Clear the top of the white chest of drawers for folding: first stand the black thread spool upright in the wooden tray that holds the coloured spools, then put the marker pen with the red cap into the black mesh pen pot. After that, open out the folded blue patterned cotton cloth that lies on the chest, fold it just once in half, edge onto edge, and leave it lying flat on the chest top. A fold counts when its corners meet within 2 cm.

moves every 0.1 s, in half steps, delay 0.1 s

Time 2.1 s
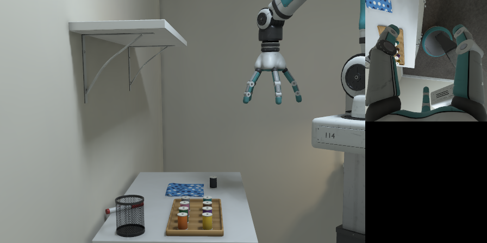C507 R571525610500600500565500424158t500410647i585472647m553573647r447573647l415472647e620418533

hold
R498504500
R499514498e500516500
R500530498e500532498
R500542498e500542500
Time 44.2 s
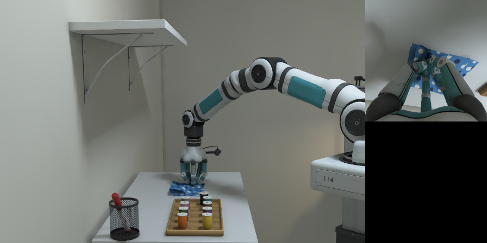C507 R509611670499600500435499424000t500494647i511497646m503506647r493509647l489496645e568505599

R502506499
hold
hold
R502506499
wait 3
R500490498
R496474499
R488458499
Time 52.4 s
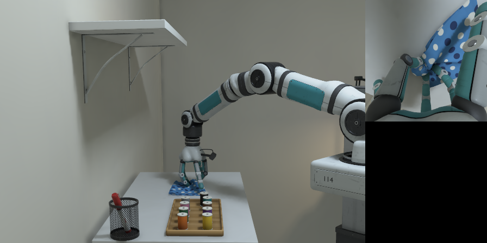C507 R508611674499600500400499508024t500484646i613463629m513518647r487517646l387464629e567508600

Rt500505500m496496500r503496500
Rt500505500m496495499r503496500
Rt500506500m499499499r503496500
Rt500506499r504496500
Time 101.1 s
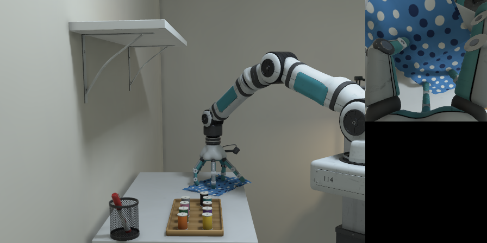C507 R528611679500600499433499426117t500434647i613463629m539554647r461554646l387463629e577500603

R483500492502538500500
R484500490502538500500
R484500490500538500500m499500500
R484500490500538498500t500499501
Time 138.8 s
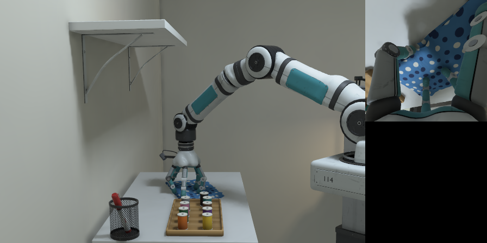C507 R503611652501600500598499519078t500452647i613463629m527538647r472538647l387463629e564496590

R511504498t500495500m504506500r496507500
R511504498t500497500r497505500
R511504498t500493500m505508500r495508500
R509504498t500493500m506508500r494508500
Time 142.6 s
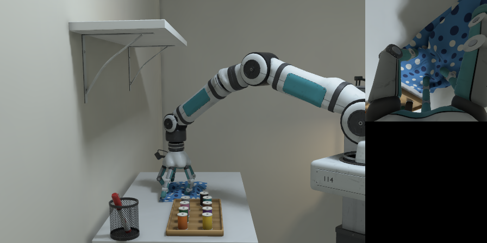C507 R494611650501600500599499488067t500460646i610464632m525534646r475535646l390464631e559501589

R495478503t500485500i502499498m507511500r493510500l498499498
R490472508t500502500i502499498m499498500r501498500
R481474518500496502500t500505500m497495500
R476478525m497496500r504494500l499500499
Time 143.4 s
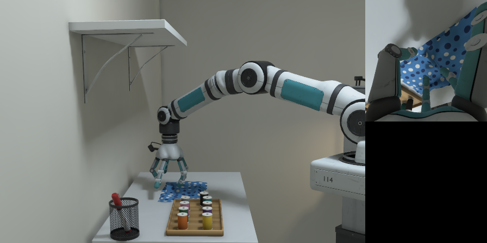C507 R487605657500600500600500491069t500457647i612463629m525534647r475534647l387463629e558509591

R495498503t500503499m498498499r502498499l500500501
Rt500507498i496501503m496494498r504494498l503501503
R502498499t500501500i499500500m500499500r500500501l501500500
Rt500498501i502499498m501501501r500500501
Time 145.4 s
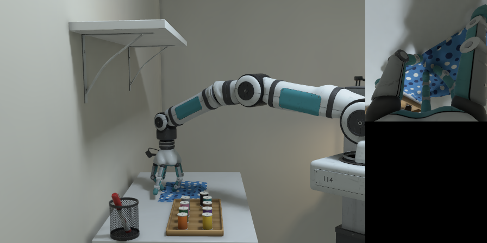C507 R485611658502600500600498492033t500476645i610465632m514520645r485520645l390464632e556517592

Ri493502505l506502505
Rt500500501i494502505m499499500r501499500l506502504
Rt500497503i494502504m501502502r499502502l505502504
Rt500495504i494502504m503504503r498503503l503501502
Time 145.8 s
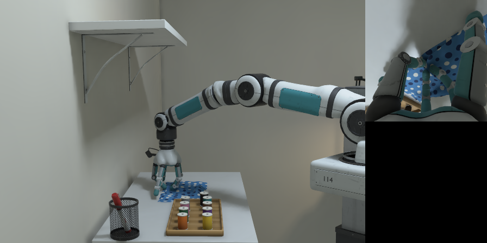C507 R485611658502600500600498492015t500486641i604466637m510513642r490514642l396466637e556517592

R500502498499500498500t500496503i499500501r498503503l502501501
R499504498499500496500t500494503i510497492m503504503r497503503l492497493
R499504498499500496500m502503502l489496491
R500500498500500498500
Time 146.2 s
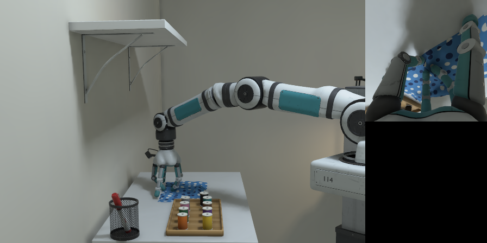C507 R485611659503600500600497492024t500481645i602467638m512516645r488517646l402468641e555520593

Ri506498495
Rt500496502r500501500
Rt500498501i508497493m499499500r501499500l494498495
Rt500500501m499499499r501499499
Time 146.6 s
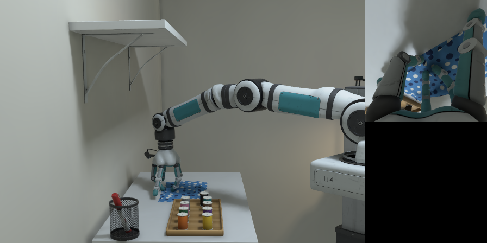C507 R485611659504600500600496492027t500479646i606465635m513518647r487518646l393465634e555521593

Rt500505498i501500499m496495497r504495497l498499498
Rt500510495i496501503m494492495r506492495l503501503
Rt500511494i493503506m494491495r506491495l506502505
Rt500507496i493502506l506502505
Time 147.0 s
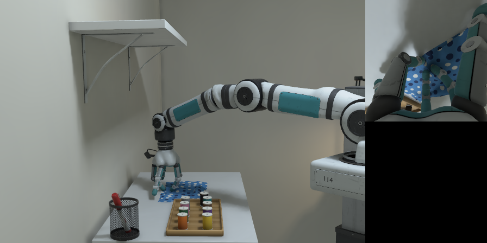C507 R485611659504600500600496492022t500482645i611464631m511515645r489515645l389463631e555521593

Ri495502504l506502505
Rt500501500r503498499l506502505
Ri498501501l506502505
Rm497499499
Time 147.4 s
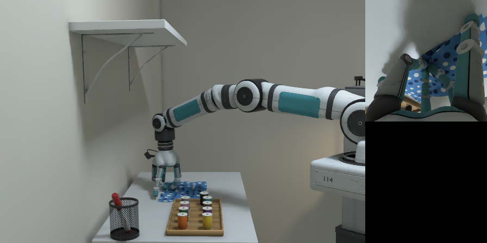C507 R485612659504600500600496492006t500490640i602467639m508509642r492508642l395466636e555521593

Ri498500501
Rt500502499i496501503m497498499
Ri495501503
Ri497501502r503498499
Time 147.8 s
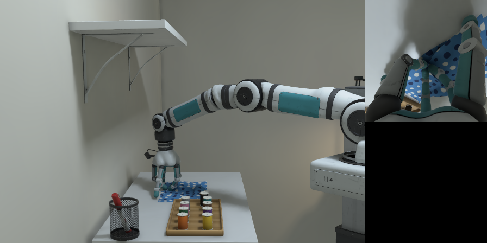C507 R485612659504600500600496492006t500490641i599468640m508508642r492508642l400467640e555521593

Rt500501500i501500499m497498499
Rt500501500i500500499
Ri499500500m496498499
Rt500502499i497501502
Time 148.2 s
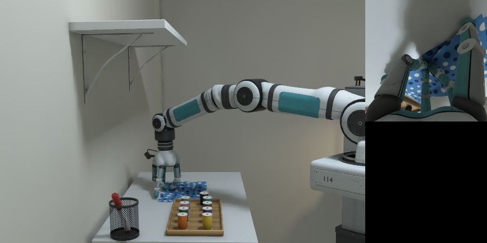C507 R485612659504600500600496492005t500491641i597469642m508508643r492508642l400467640e555521593

Ri495502503m496498498r504498498
hold
Ri498501501m496498498
R503496497i499500500
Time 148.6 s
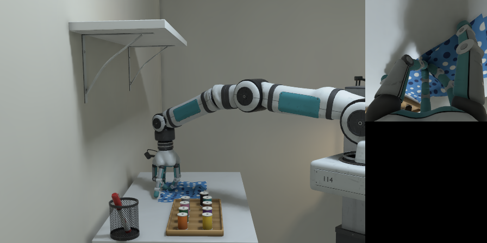C507 R485612659504600500600496492004t500492641i591470645m508507643r492507642l400467640e555521593

R507482497500500502500
R511466498501500506500i499500500
R519454498502500509500i498501501
R523450497502500511500
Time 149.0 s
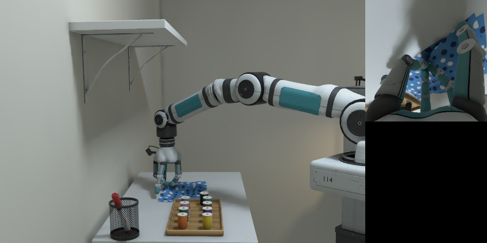C507 R486607658501600500600499492004t500492641i591470645m508507643r492507643l400467640e556516592

R521454497500500510500
R517464496500500508500
R511478496
hold
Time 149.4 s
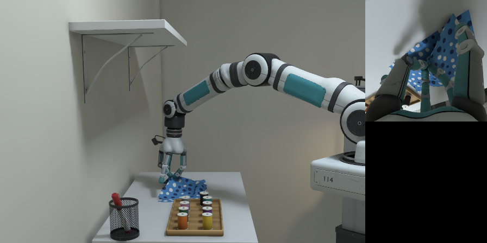C507 R490599658495600500600505492004t500492641i589471645m508507643r492507643l400467640e561502591

hold
hold
hold
R517484496501500502500
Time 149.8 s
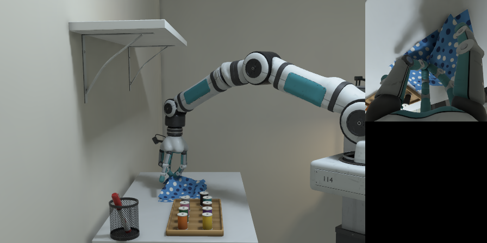C507 R490599658495600500600505492004t500492641i589471645m508507643r492507643l400467640e562500591

R534468496501500506500
R555452494500500510500
R569450494501500513500
R580454492501500513500
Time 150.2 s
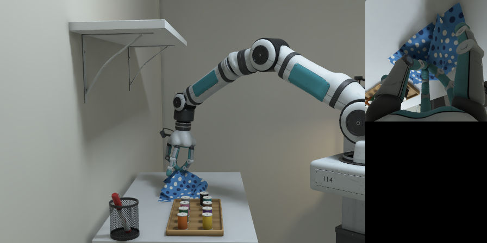C507 R496593658491600501599509492004t500492641i589471645m508507643r492507643l400467640e567491589

R587466489501500513500
R589478490501500513500
R591488490499500512500
R591502490500500510500
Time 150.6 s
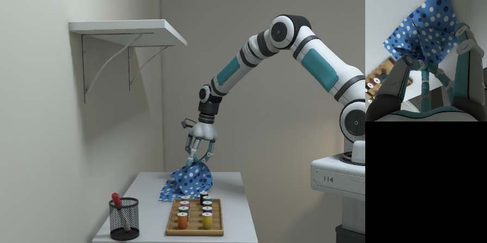C507 R516586656479598502598521493004t500492641i589471645m508507643r492507643l400467640e580474585

R591516490502500511500
R587528489502500511500
R584536491500500510500
R578546491500500508500
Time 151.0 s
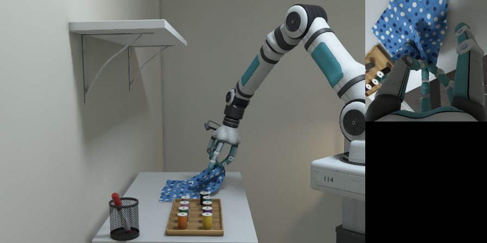C507 R535590655471596503595529493004t500492641i589471645m508507643r492507643l400467640e591467583

R572554490500500508500
R562562490501500506500
R553562492
R538552495
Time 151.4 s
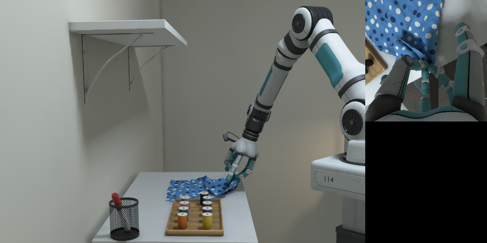C507 R549602654466594502594534493004t500492641i589471645m508507643r492507643l400467640e597468587

R524538495
R512520494
hold
hold
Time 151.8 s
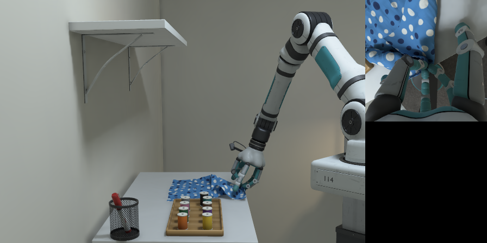C507 R554609653466594502594534493004t500492641i589471645m508507643r492507642l400467640e598471591

hold
hold
R500498498
hold
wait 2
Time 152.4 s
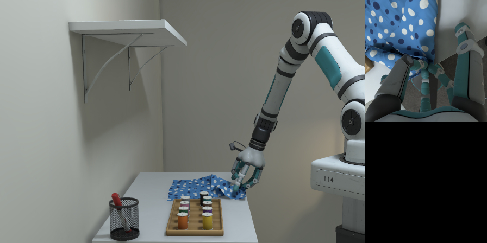C507 R554609653466594503594534493004t500492641i589471645m508507643r492507643l400467640e598471591

R500502498t500501500i502499499m497499499r503499499l499500499
R501508496t500496503i511496493m500503501r500503501l495499496
R503508497t500487505i513496492m505510503r495510503l488497490
R505504497t500489505i521493486m504508503r496508503
R505500497t500489503m506510503r494510503l490497492
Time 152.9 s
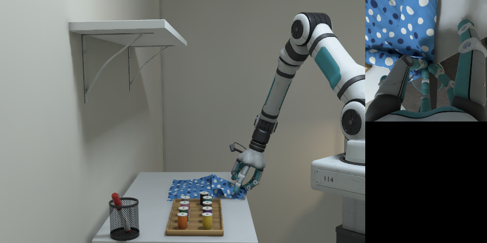C507 R554611653466594502594534493009t500488643i596469641m508510644r492510643l397467637e598472592

R505500495t500496501i511496491m503505502r498505502
Rt500494501m505508502r495507502
R503500497t500493501i503499497m507510502r493510502
R502496499t500490500m506509500r493509500
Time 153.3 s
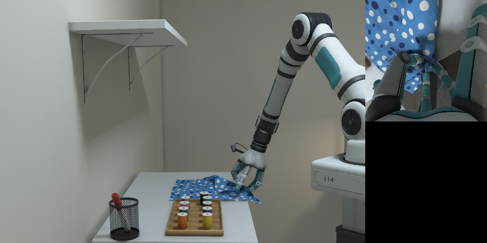C507 R555611653466594502594534493029t500478646i610464631m513518646r487518646l387464629e598472592

R502490499t500491500m505507500r495507500
R500476498500500498500
R497458497501500496500
R484438498500500492500
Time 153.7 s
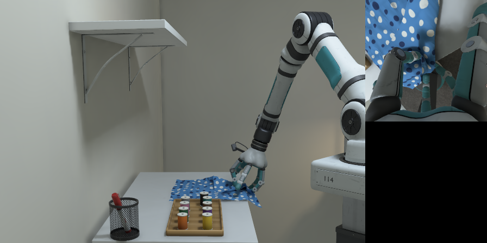C507 R556609653467594503594533492050t500467647i612464630m519527647r481527647l387464629e599471591

R467430501499500487500
R436450503497500485500
R408478505498500483500
R396496507498500481500
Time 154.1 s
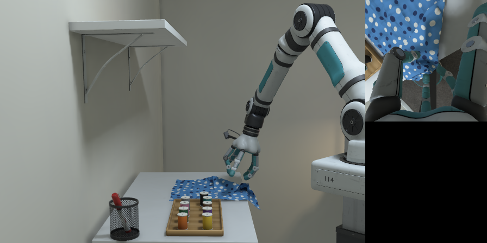C507 R549597654474597502596526492052t500466647i612464630m520528647r480527647l387464629e596467585

R393498508500500482500
R393498508500500484500
R395498508499500485500
R398508507499500485500
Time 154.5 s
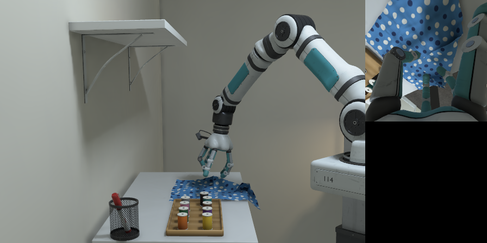C507 R526596656488599501599512492052t500466647i612464630m520528647r480527647l387464629e582475587

R402518506499500487500
R412532506498500489500
R427540506499500494500
R448538502501500496500
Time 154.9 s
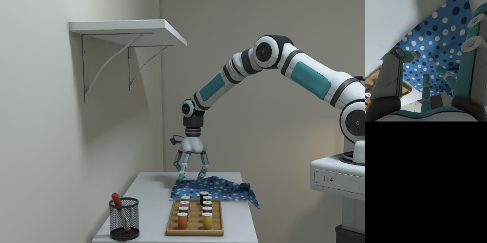C507 R506600657498600500600502492052t500466647i612464630m520528647r480527647l387464629e568491590

R467524501
R484510498
R496502499
hold
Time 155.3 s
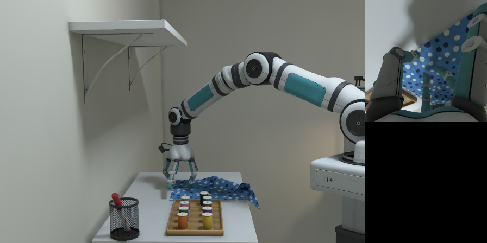C507 R497606658500600500600500492052t500466647i612464630m520528647r480527647l387464629e562501592

hold
R507498497500494500500t500497500m502502500r498503500
R513498497500486500500t500493500m504505500r496506500
R519498496500476500500t500490500m506508500r494508500
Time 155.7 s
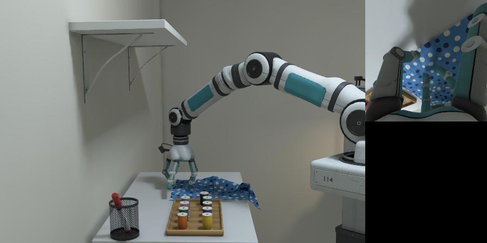C507 R498607658500600500600500494053t500466647i612464630m520528647r480528647l387464629e563501592

R524500495500470500500t500489500m507509500r493509500
R526500494500466500500t500492500m505507500r495507500
R526500494500464500500
R524500495500468500500
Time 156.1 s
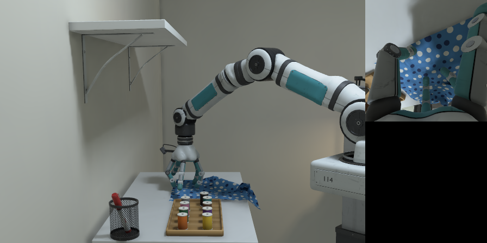C507 R502607657500600500599500515075t500454647i612464630m527537647r473537647l387464629e565497592

R519500496500474500500
R513508497500484500500
R509516498500492500500
R505522497500496500500
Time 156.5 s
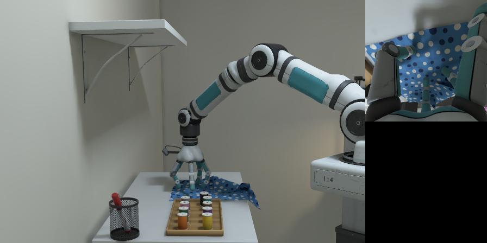C507 R506608657500600500594500533079t500452647i612464630m528538647r472539647l387464629e566495592

R502522499
R500512498
R501506496m501501500
hold
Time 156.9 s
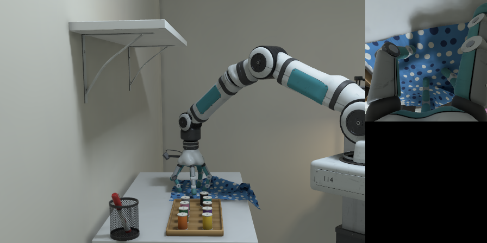C507 R507611657500600500594500535079t500452647i612464630m527538646r472538646l387464629e566496592

hold
R504506507500510500500
R510506519500520500500t500499500m501501500
R517506533500528500500
R520506539500532500500m502501501
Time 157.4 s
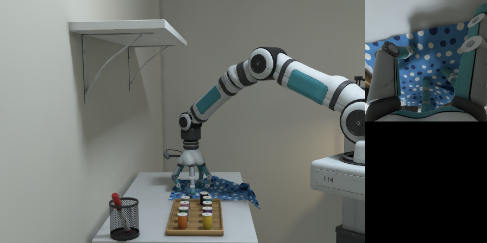C507 R507611659500600500596500529079t500452647i612464630m528538646r472538646l387464629e566498593

R521506542500534500500r500502501
R522506540500536500500
R522506540502536500500m502502501
R521506542502536500500m502503501
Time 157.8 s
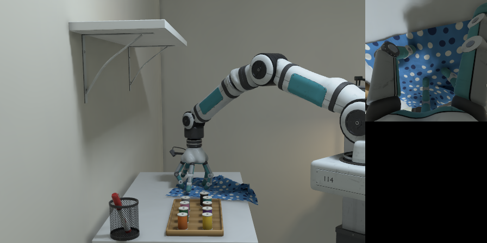C507 R511611668500600500600500505079t500452647i612464630m528537646r471538647l387464629e568502597

R519506541500536500500r501502500
R519506541500536502500
R519506541501536502500
R522506540502536500500
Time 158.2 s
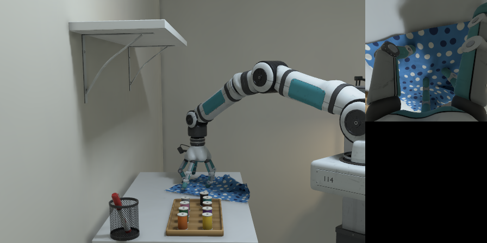C507 R514611677500600500598500479080t500452647i612464630m527538646r471540647l387464629e570508602

R522506540500536500500m503503501r502500501
R523506540500536502500
R535506535502534500500
R549506526502528500500t500501500m503502501r501499500
